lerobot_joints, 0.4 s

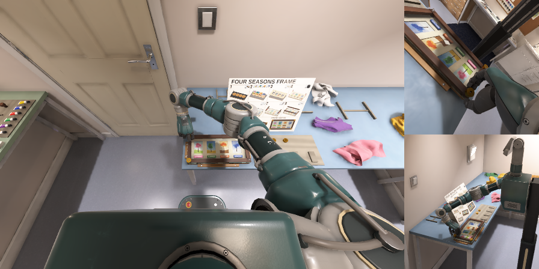R joints 62 -4 -90 44 91 -101 -144, 467 70 833, 0 2 -100, -97 -24 -1, 29, tips 15 25 124, 24 69 125, 6 69 125, -10 40 66, -21 39 59. Torso joints 792. Base. Head 0 62. Camera 119 0 1494, 47 0 -88, 0 -100 0
{"j1.pos": 62.4, "j2.pos": -4.4, "j3.pos": -90.1, "j4.pos": 43.9, "j5.pos": 91.1, "j6.pos": -101.1, "j7.pos": -144.2, "grip.pos": 30, "thumb_x.pos": 15.2, "thumb_y.pos": 25.3, "thumb_z.pos": 124.1, "index_x.pos": 24.1, "index_y.pos": 68.5, "index_z.pos": 125.5, "middle_x.pos": 6.4, "middle_y.pos": 69.2, "middle_z.pos": 124.8, "ring_x.pos": -9.8, "ring_y.pos": 40.0, "ring_z.pos": 65.8, "little_x.pos": -21.3, "little_y.pos": 38.9, "little_z.pos": 59.3, "t1.pos": 792.0, "forward.pos": 0.0, "left.pos": 0.0, "turn_left.pos": 0.0, "pan.pos": 0.0, "tilt.pos": 61.9}

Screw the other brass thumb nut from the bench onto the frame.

{"j1.pos": 64.0, "j2.pos": -7.9, "j3.pos": -96.2, "j4.pos": 42.7, "j5.pos": 88.4, "j6.pos": -103.5, "j7.pos": -156.2, "grip.pos": 30, "thumb_x.pos": 15.3, "thumb_y.pos": 25.4, "thumb_z.pos": 124.2, "index_x.pos": 24.2, "index_y.pos": 68.7, "index_z.pos": 125.5, "middle_x.pos": 6.5, "middle_y.pos": 69.0, "middle_z.pos": 124.8, "ring_x.pos": -9.9, "ring_y.pos": 39.9, "ring_z.pos": 66.0, "little_x.pos": -21.3, "little_y.pos": 39.1, "little_z.pos": 58.7, "t1.pos": 792.3, "forward.pos": 0.0, "left.pos": 0.0, "turn_left.pos": 0.0, "pan.pos": 0.0, "tilt.pos": 61.9}
